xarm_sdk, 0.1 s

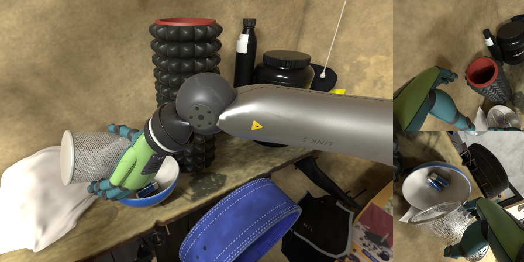R 382 271 134, 26 95 -17, -47 -3 -88, 83, tips 15 0 125, 21 98 126, 4 97 125, -13 97 122, -27 96 106. L 473 245 433, 0 0 -100, -99 -16 0, 96, tips 15 12 123, 21 -106 124, 4 -106 125, -13 -107 122, -28 -104 102. Camera 135 29 374, 81 27 -52, 32 -95 0
right.set_servo_cartesian([381.6, 271.3, 133.9, -100.9, 25.7, -20.0])
right.set_gripper_position(732)
right.move_thumb(15.0, 0.1, 124.9)
right.move_index(20.7, 98.5, 126.2)
right.move_middle(3.9, 97.0, 125.3)
right.move_ring(-12.5, 97.1, 121.8)
right.move_little(-27.4, 96.3, 106.4)
left.set_servo_cartesian([473.2, 245.3, 432.5, 180.0, 0.0, -80.8])
left.set_gripper_position(850)
left.move_thumb(15.0, 12.0, 123.1)
left.move_index(21.1, -105.6, 124.2)
left.move_middle(3.9, -106.2, 125.3)
left.move_ring(-12.6, -106.9, 121.5)
left.move_little(-28.1, -104.4, 102.2)

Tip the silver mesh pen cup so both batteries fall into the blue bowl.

right.set_servo_cartesian([381.4, 271.4, 134.1, -100.9, 25.6, -20.0])
right.set_gripper_position(600)
right.move_thumb(15.1, 28.7, 123.9)
right.move_index(20.5, 85.4, 128.4)
right.move_middle(4.0, 90.1, 125.4)
right.move_ring(-12.2, 91.1, 122.6)
right.move_little(-27.3, 96.4, 106.7)
left.set_servo_cartesian([473.1, 245.3, 432.6, 180.0, 0.0, -80.8])
